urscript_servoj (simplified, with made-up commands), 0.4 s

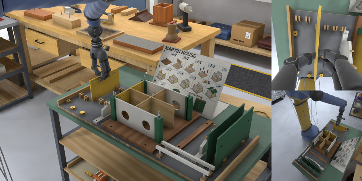R joints 89 14 -118 85 -65 -1 -113, 789 -18 144, 1 -6 -100, 9 -99 6, 0, tips 0 -12 176, 15 10 178, -15 10 178. Torso joints 887. Base. Camera -175 -1377 968, 58 65 -49, 73 -68 -3
servoj([1.5544, 0.2422, -2.0588, 1.4876, -1.1353, -0.0109, -1.9724])
rq_move(255)
set_thumb([0.000, -0.012, 0.176])
set_index([0.015, 0.010, 0.178])
set_middle([-0.015, 0.010, 0.178])
set_torso([0.887])
set_base([0.000, 0.000, 0.0000])

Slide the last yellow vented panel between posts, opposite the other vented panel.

servoj([1.6466, 0.3068, -2.0464, 1.5780, -1.1804, 0.0362, -1.9615])
set_thumb([0.000, 0.018, 0.159])
set_index([0.015, -0.015, 0.165])
set_middle([-0.015, -0.013, 0.166])
set_torso([0.884])
set_base([0.000, 0.000, -0.0001])
